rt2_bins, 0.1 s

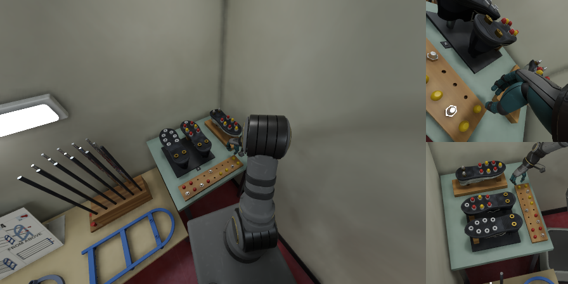R 441 -123 866, 0 0 -100, 93 38 0, 25, tips 13 21 104, 20 58 105, 5 58 105. Base. Camera 14 133 1489, 63 -21 -75, -32 -95 0

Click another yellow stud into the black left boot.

0 127 127 123 128 128 127 176 128 128 128 128 128 128 128 128 128 128 128 128
